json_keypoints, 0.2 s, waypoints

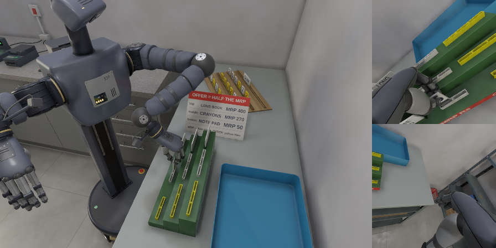R 370 -360 1155, 0 0 -100, 98 -17 0, 96, tips 15 -12 123, 21 106 124, 4 106 125, -13 107 122, -28 104 102. L 456 45 947, 4 3 -100, -88 -47 -5, 0, tips 15 -41 124, 24 -55 125, 6 -55 125, -10 -42 56, -22 -42 51. Base. Camera 884 -344 1641, -51 55 -66, 74 67 -1
{"right": {"points": [369.3, -359.6, 1274.6, 312.4, -349.6, 1154.5, 426.6, -369.8, 1154.7], "thumb": [15.0, -12.0, 123.1], "index": [21.1, 105.6, 124.2], "middle": [4.0, 106.3, 125.3], "ring": [-12.5, 106.7, 121.6], "little": [-28.1, 104.4, 102.2]}, "left": {"points": [450.6, 42.0, 1067.1, 446.8, 40.6, 946.7, 464.4, 49.9, 947.7], "thumb": [15.0, -40.6, 124.3], "index": [24.1, -54.6, 125.3], "middle": [6.4, -55.0, 125.1], "ring": [-9.7, -42.4, 55.9], "little": [-22.0, -41.9, 50.9]}, "base": [0.0, 0.0, 0.000]}

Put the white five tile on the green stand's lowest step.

{"right": {"points": [369.2, -359.6, 1274.6, 312.3, -349.6, 1154.5, 426.5, -369.9, 1154.7], "thumb": [14.9, -12.0, 123.1]}, "left": {"points": [447.0, 39.3, 1064.1, 445.0, 38.9, 943.7, 462.6, 48.3, 945.0], "thumb": [17.1, -55.7, 118.8], "index": [21.8, -47.9, 122.6], "middle": [6.1, -48.2, 121.5], "ring": [-10.6, -42.2, 55.6], "little": [-21.6, -41.9, 50.8]}}
